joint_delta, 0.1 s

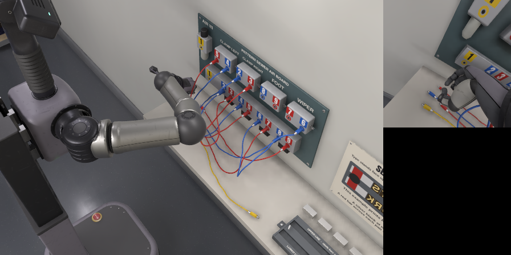R joints 92 37 71 113 42 59 -71, 513 12 120, 6 31 -95, 99 -14 1, 1, tips 15 29 91, 15 50 92, 6 37 63, -9 34 56. Torso joints 775. Base. Camera -102 -914 1269, 36 52 -77, 80 -60 -4

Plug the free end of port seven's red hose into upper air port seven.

R449521461432462380433499t500500500i501500499m500500500r500500500 B500500500
